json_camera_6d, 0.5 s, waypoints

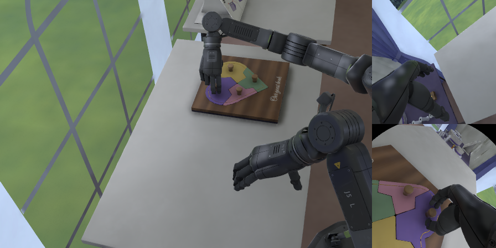R 110 -136 1559, 9 70 71, -12 72 -69, 33, tips 15 23 124, 24 71 126, 6 71 125, -10 40 65, -21 38 58. L 172 117 910, 9 68 73, 96 14 -24, 96, tips 15 12 123, 21 -106 124, 4 -106 125, -13 -107 122, -28 -104 102. Base. Camera 1905, -9 -67 -73
{"right": {"position": [0.110, -0.136, 1.559], "rotation": [0.988, 0.023, -0.152, -0.123, 0.715, -0.688], "gripper": 0.033, "thumb": [0.015, 0.023, 0.124], "index": [0.024, 0.071, 0.126], "middle": [0.006, 0.071, 0.125], "ring": [-0.010, 0.040, 0.065], "little": [-0.021, 0.038, 0.058]}, "left": {"position": [0.172, 0.117, 0.910], "rotation": [0.265, -0.724, 0.637, 0.960, 0.138, -0.243], "gripper": 0.096, "thumb": [0.015, 0.012, 0.123], "index": [0.021, -0.106, 0.124], "middle": [0.004, -0.106, 0.125], "ring": [-0.013, -0.107, 0.122], "little": [-0.028, -0.104, 0.102]}, "base": [0.000, 0.000, 0.000]}

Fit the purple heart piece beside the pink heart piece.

{"right": {"position": [0.114, -0.157, 1.523], "rotation": [0.987, 0.031, -0.158, -0.132, 0.716, -0.686], "gripper": 0.035, "thumb": [0.015, 0.022, 0.124], "index": [0.024, 0.072, 0.126], "middle": [0.006, 0.072, 0.125], "ring": [-0.010, 0.040, 0.066], "little": [-0.021, 0.038, 0.058]}, "left": {"position": [0.172, 0.117, 0.910], "rotation": [0.266, -0.724, 0.636, 0.960, 0.138, -0.243], "gripper": 0.096, "thumb": [0.015, 0.012, 0.123], "index": [0.021, -0.106, 0.124], "middle": [0.004, -0.106, 0.125], "ring": [-0.013, -0.107, 0.122], "little": [-0.028, -0.104, 0.102]}, "base": [0.000, 0.001, 0.000]}
